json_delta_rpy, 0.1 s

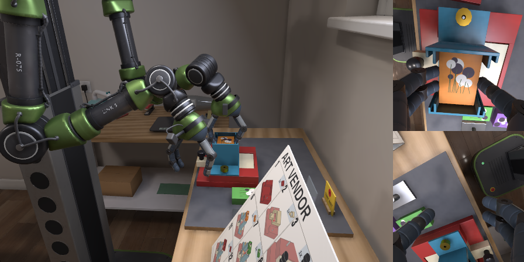R 372 -170 126, 0 0 -100, -93 35 0, 66, tips 0 -42 145, 12 41 147, -12 41 147. L 456 9 123, -1 1 -100, 100 -3 -1, 49, tips 0 33 145, 12 -33 147, -12 -32 147. Base. Camera 479 -817 506, -13 91 -39, 99 12 -5

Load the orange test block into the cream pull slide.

{"left": {"position": {"x": -0.3, "y": 0.1, "z": -10.5}, "grip": 0.27}}
